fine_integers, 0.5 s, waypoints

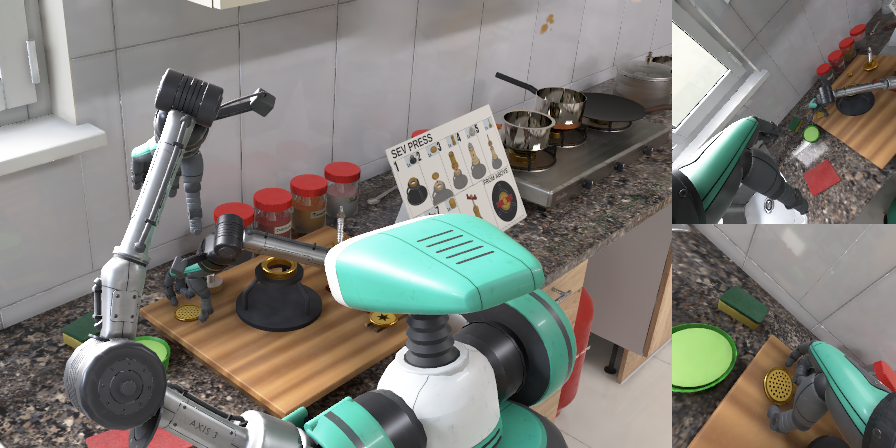R 673 -12 54, -1 0 -100, 100 8 -1, 43, tips 14 7 119, 15 86 119, 6 44 74, -10 40 66, -21 39 60. L 401 181 444, 0 -1 -100, -96 29 -1, 96, tips 15 12 123, 21 -106 124, 4 -106 125, -13 -107 122, -28 -104 102. Base. Camera -456 780 972, 61 -64 -47, -71 -70 4
67268,-1174,5411,-21289,-22990,42,4283,1417,724,11861,1526,8623,11911,588,4390,7439,-987,4025,6606,-2124,3908,5963,40136,18124,44431,18641,-25241,164,9600,1506,1200,12308,2108,-10567,12423,399,-10620,12530,-1253,-10689,12154,-2813,-10438,10221,0,0,0

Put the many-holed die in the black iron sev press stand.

67203,-1180,4840,-21302,-22988,25,3637,1522,1286,11130,1523,8095,11200,589,4398,7438,-997,4064,6616,-2055,3906,5964,40161,18134,44430,18661,-25221,148,9600,1506,1199,12309,2108,-10566,12423,399,-10620,12530,-1253,-10689,12154,-2813,-10438,10221,14,-1,0
